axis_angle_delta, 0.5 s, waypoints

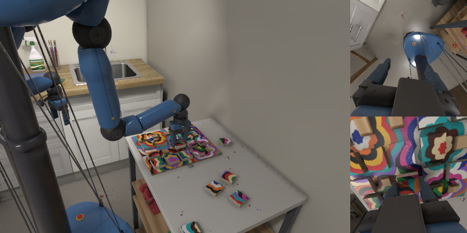R 400 -357 899, 0 0 -100, 87 -50 0, 53. L 148 224 934, 0 0 -100, 0 -100 0, 94. Base. Camera -391 -838 1571, 73 47 -49, 56 -83 5

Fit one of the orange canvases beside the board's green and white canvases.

right position: 0.2 0.1 0.0; rotation: -0.17 0.35 0.92 0.4; gripper: 4.3
left position: 0.0 0.0 0.0
base: 0.0 0.0 0.0
